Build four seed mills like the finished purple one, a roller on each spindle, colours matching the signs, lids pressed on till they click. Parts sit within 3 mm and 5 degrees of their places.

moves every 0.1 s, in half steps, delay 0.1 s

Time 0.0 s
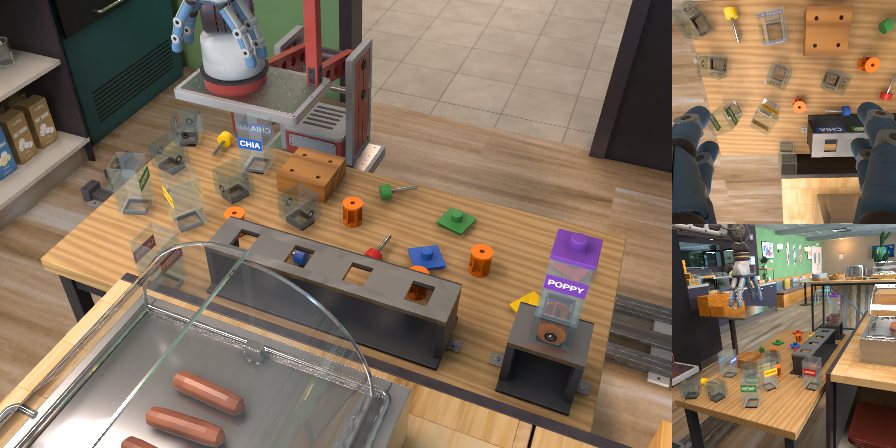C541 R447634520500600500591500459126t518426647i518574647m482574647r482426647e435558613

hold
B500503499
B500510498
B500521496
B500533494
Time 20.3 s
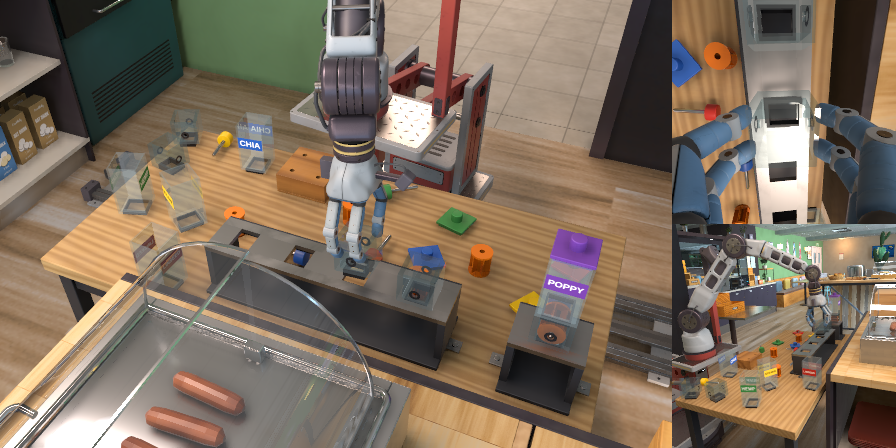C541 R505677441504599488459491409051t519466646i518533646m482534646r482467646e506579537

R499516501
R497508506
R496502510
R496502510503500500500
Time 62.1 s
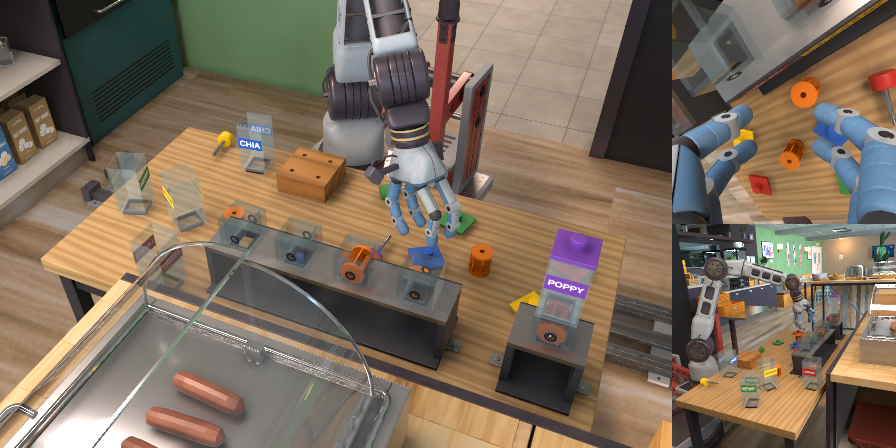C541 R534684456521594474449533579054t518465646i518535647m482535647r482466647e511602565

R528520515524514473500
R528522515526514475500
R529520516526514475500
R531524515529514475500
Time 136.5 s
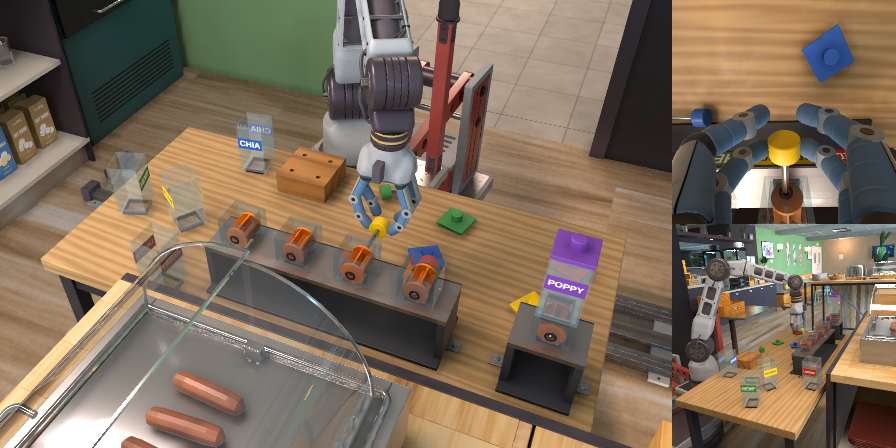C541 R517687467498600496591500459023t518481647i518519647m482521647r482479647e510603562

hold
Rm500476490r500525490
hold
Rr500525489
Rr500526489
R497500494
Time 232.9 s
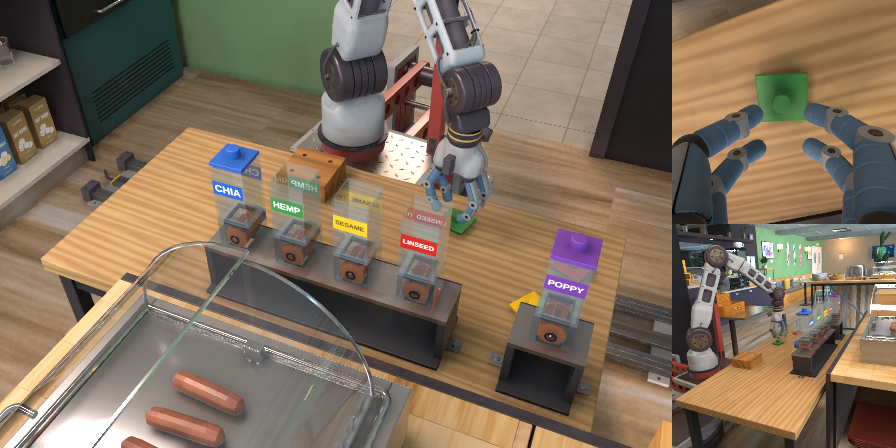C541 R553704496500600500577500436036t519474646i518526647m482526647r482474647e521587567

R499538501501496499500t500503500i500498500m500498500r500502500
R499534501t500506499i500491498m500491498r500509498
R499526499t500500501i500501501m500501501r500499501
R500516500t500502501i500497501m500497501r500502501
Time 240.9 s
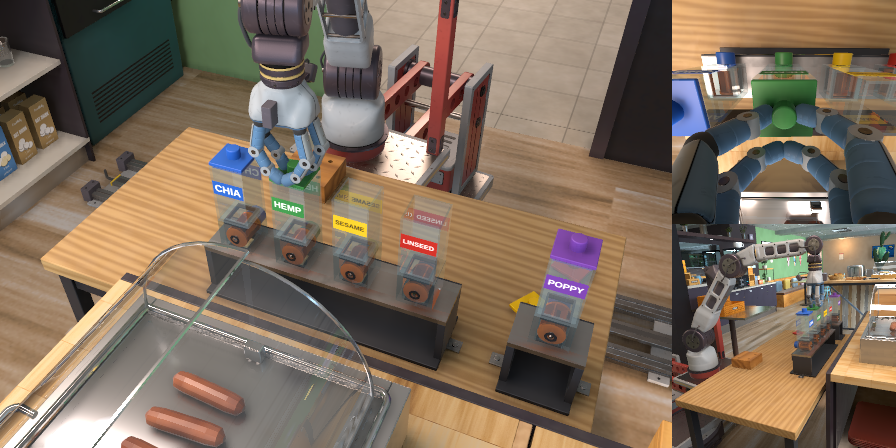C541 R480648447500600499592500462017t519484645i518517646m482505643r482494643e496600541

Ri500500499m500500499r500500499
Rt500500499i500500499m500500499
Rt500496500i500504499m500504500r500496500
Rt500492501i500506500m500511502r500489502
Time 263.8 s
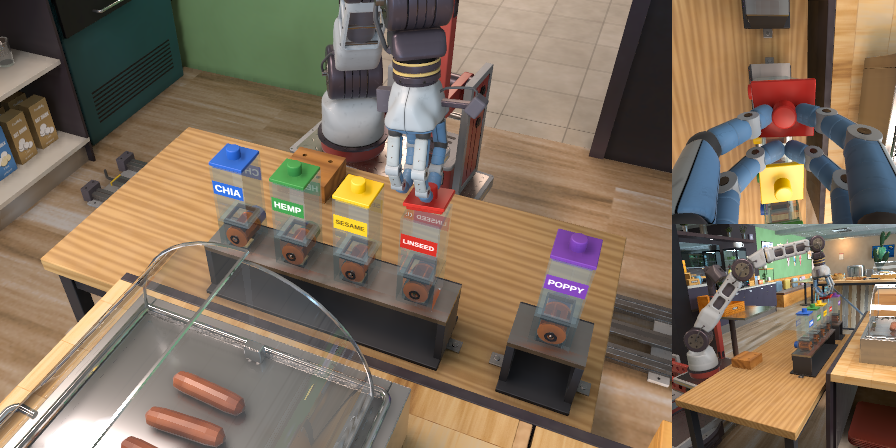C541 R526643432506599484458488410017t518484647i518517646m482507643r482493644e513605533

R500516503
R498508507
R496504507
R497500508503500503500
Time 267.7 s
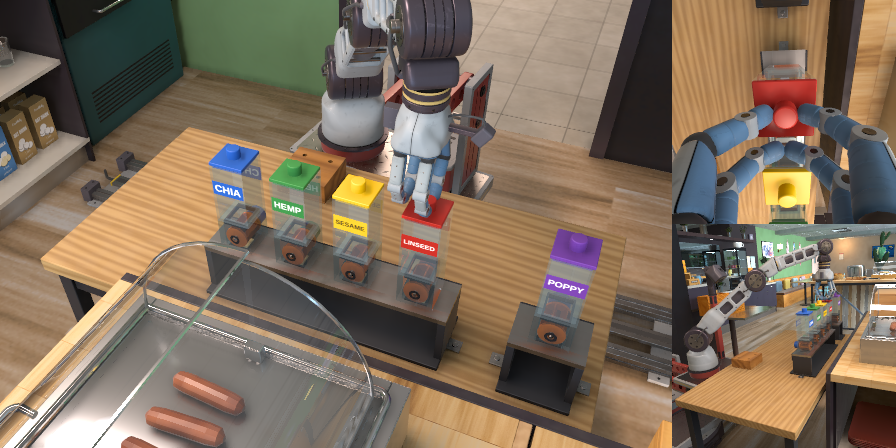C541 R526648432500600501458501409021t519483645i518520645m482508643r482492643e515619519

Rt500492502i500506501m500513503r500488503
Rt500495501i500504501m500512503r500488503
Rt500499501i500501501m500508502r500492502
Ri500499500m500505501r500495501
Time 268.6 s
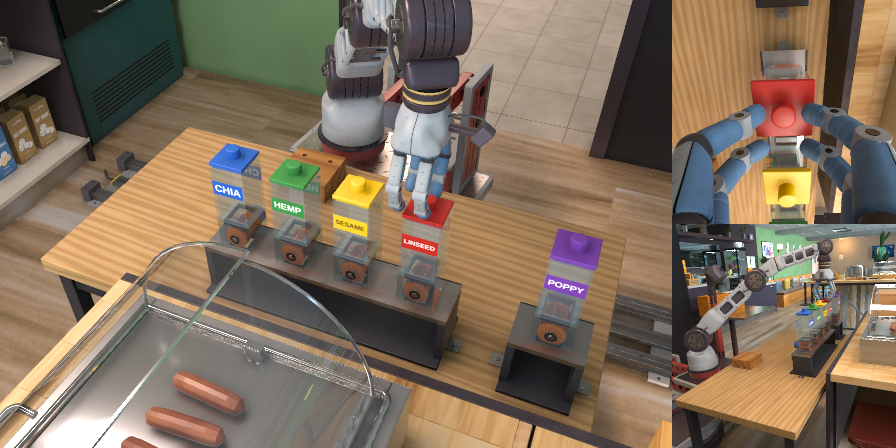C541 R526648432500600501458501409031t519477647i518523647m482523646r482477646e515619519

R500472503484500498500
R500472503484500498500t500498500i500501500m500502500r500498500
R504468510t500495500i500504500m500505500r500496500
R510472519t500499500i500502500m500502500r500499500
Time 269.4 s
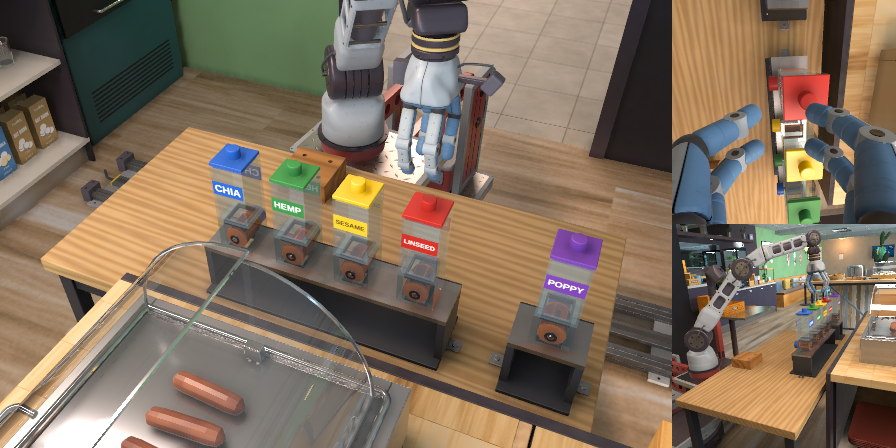C541 R530636441501600491458492410039t519473647i518528647m482528646r482472646e516604534

R540456590t500490500i500510500m500510500r500490500
R537460581t500489500i500511500m500511500r500489500
R529470564t500489500i500512500m500512500r500488500
R519480543500500500500t500491500i500509500m500509500r500491500
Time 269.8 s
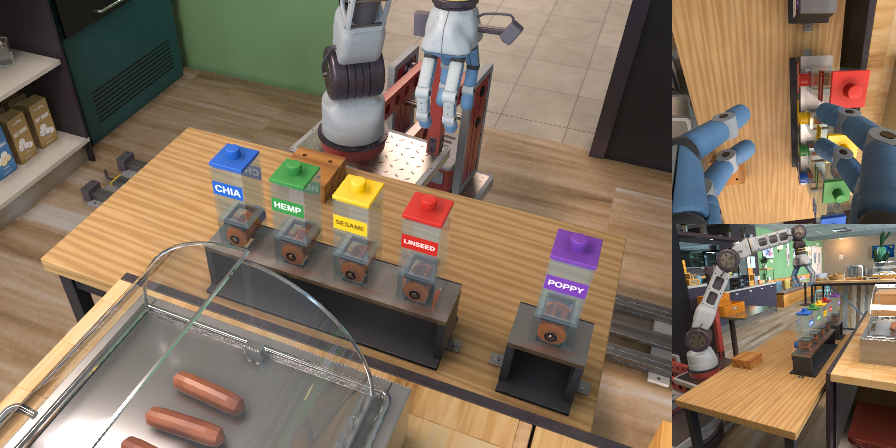C541 R538627458501600490458492410062t519461647i518538647m482539647r482462647e517593551

R510490521
R504496507
hold
Ri500501500
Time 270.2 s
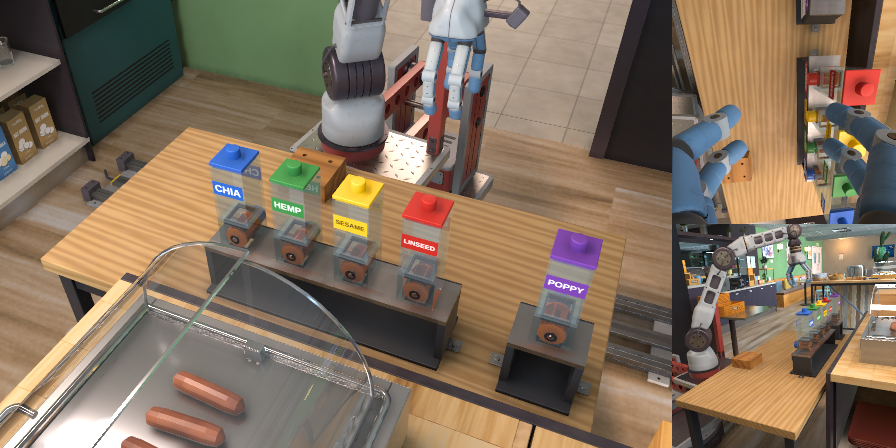C541 R540625462501600490458492410076t519454647i518545647m482545647r482455646e517591557

hold
hold
hold
hold
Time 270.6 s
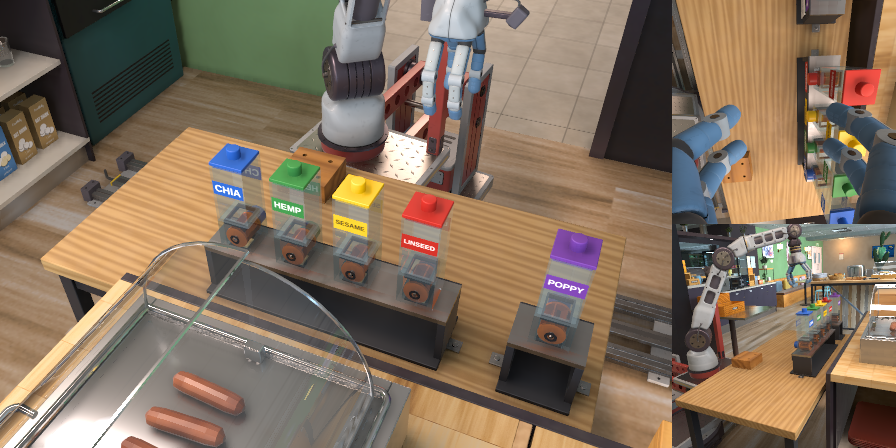C541 R540626462501600490458492410076t519454647i518546647m482546647r482455646e517591556

hold
hold
hold
hold
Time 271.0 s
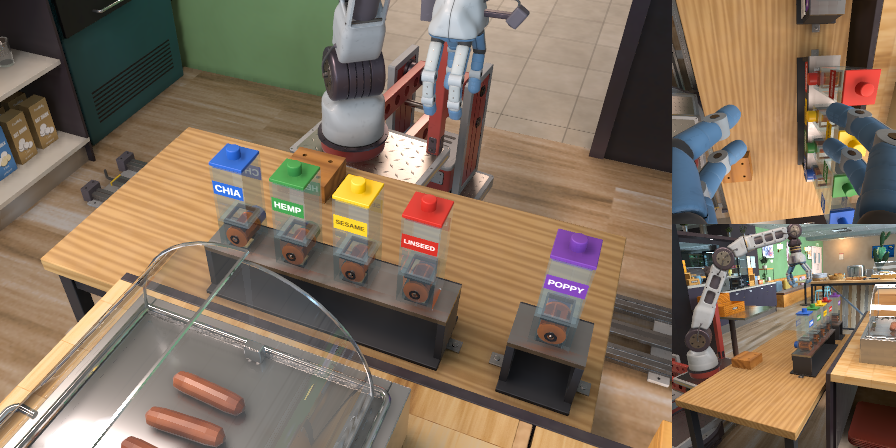C541 R540626462501600490458492410076t519454647i518546647m482546647r482455646e517591556

done
